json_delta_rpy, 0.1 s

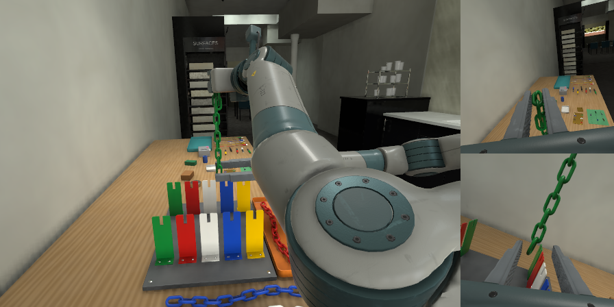R 915 177 176, 70 71 -4, 70 -67 26, 56. L 892 196 428, 92 -37 -9, -37 -93 0, 20. Camera 366 682 437, 68 -69 -27, -72 -70 -3

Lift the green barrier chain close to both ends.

{"right": {"position": {"x": -3.2, "y": -9.8, "z": 1.1}}, "left": {"position": {"x": 6.2, "y": 2.4, "z": 0.9}, "grip": 0.11}}
